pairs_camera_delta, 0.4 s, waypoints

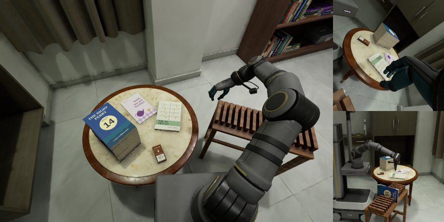R 239 -63 760, -11 59 80, -99 -6 -9, 18, tips 13 24 105, 20 55 106, 6 55 105. Base. Camera 1230, 0 -60 -80

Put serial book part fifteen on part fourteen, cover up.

position x=+0 y=+0 z=+0 rotation rx=+0.0 ry=+0.0 rz=+0.0 grip=-1 thumb thumb_x=+0 thumb_y=+0 thumb_z=+0 index index_x=+0 index_y=-1 index_z=+0 middle middle_x=+0 middle_y=-1 middle_z=+0 | base forward=+9 left=-91 turn_left=-12.7
